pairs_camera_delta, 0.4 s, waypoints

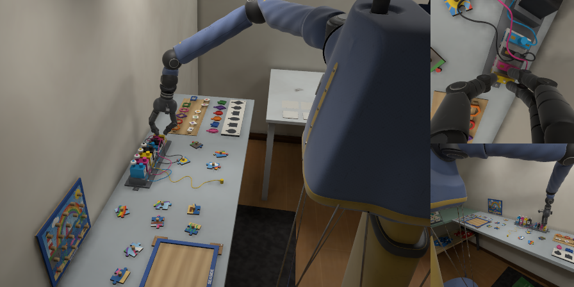R -260 -62 1897, -20 85 48, -97 -9 -24, 18, tips 0 -21 177, 15 20 178, -15 19 178. Base. Camera 1842, 1 -85 -53

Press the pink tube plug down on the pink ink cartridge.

position x=+4 y=+12 z=+8 rotation rx=+0.1 ry=+0.1 rz=-0.1 grip=-1 thumb thumb_x=+0 thumb_y=+0 thumb_z=+0 index index_x=+0 index_y=+1 index_z=+0 middle middle_x=+0 middle_y=+0 middle_z=+0 | base forward=+0 left=+0 turn_left=+0.0
